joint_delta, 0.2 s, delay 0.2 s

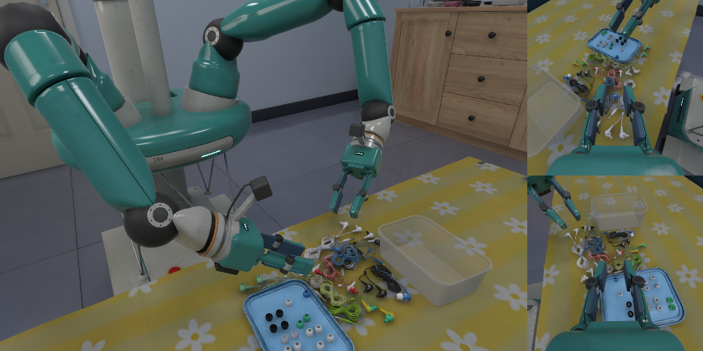R joints 0 74 74 69 40 42, 619 55 91, 20 83 -52, 97 -23 1, 28. L joints 30 55 99 69 42 21, 548 215 90, 41 -72 -55, -89 -46 -5, 28. Torso joints 280. Camera 955 -175 453, -78 41 -46, 49 87 -5

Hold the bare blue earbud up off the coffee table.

R493564403397512589500 L491573403422511583500
